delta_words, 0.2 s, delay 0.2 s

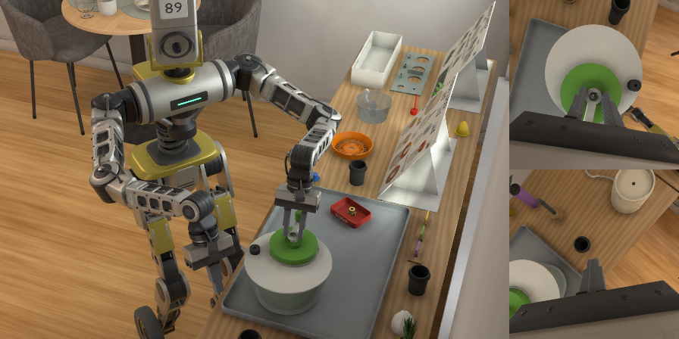R -99 1241 1146, 20 92 -33, -85 0 -53, 0. L 88 1274 1368, -11 94 -33, -96 -1 30, 29. Base. Camera 1461, -1 61 79, 100 1 0

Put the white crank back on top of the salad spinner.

R right 0 L right 1 near 3 tipaway 5 tipright 2 close 10 B500500500
